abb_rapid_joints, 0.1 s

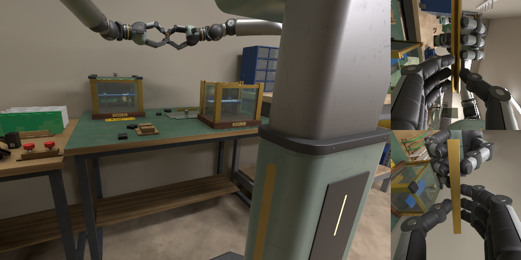R joints 66 37 -71 89 -22 19 68, 668 51 1173, 28 94 -18, 9 16 98, 7, tips 0 -13 143, 23 13 146, 0 12 146, -23 11 146. L joints 76 50 -94 82 5 58 -103, 622 88 1175, 1 -100 0, 1 0 100, 11, tips 0 14 145, 23 -11 146, 0 -14 147, -23 -12 146. Torso joints 825. Base. Camera -325 355 1027, 87 -40 -29, -41 -91 3
T_ROB_R: MoveAbsJ [66.2,36.7,-70.6,88.5,-22.5,19.0,67.8], vmax, fine, tool0;
T_ROB_R: g_MoveTo 7.3;
T_ROB_R: Set_thumb [0.0,-12.6,143.4];
T_ROB_R: Set_index [23.0,13.1,146.1];
T_ROB_R: Set_middle [0.0,12.4,145.9];
T_ROB_R: Set_ring [-23.0,11.4,146.0];
T_ROB_L: MoveAbsJ [75.6,50.0,-94.3,81.7,5.3,57.7,-102.9], vmax, fine, tool0;
T_ROB_L: g_MoveTo 11.1;
T_ROB_L: Set_thumb [0.0,14.3,144.8];
T_ROB_L: Set_index [23.0,-11.1,145.8];
T_ROB_L: Set_middle [0.0,-14.5,147.3];
T_ROB_L: Set_ring [-23.0,-11.7,146.5];
Set_torso [824.8];
Set_base [0.0,0.0,0.0];

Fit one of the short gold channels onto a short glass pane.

T_ROB_R: MoveAbsJ [66.3,36.7,-70.6,88.5,-22.5,18.9,67.8], vmax, fine, tool0;
T_ROB_R: g_MoveTo 0.0;
T_ROB_R: Set_thumb [0.0,9.1,132.0];
T_ROB_R: Set_index [23.0,0.8,141.5];
T_ROB_R: Set_middle [0.0,0.6,141.1];
T_ROB_R: Set_ring [-23.0,-1.2,141.1];
T_ROB_L: MoveAbsJ [75.6,50.0,-94.4,81.6,5.3,57.8,-102.9], vmax, fine, tool0;
T_ROB_L: g_MoveTo 12.7;
T_ROB_L: Set_thumb [0.0,16.8,144.8];
T_ROB_L: Set_index [23.0,-14.1,145.8];
T_ROB_L: Set_middle [0.0,-15.4,146.3];
T_ROB_L: Set_ring [-23.0,-13.7,146.5];
